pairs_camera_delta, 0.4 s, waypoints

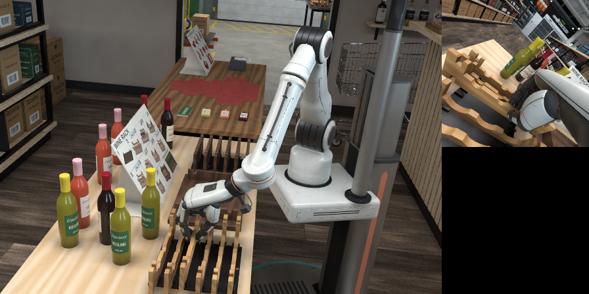R -79 260 1393, -20 84 50, -97 -24 1, 5, tips 22 54 176, 34 80 178, 11 81 178, -13 57 85, -30 57 76. Base. Camera 897, 6 -91 -41

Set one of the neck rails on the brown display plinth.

position x=+14 y=-69 z=-20 rotation rx=-0.3 ry=+4.8 rz=+2.2 grip=-5 thumb thumb_x=+4 thumb_y=+38 thumb_z=-18 index index_x=-4 index_y=-20 index_z=-8 middle middle_x=-3 middle_y=-19 middle_z=-10 ring ring_x=-1 ring_y=+1 ring_z=-5 little little_x=+0 little_y=+1 little_z=-4
